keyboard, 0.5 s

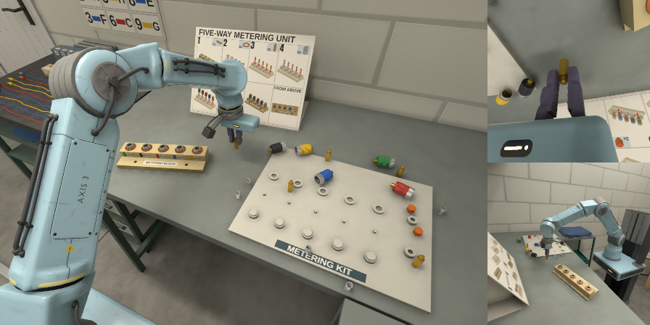R -58 519 625, 0 100 1, -91 0 42, 13. Base. Camera 599, -4 70 71, 100 5 0

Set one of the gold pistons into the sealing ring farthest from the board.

> a117 r23 w11 x3
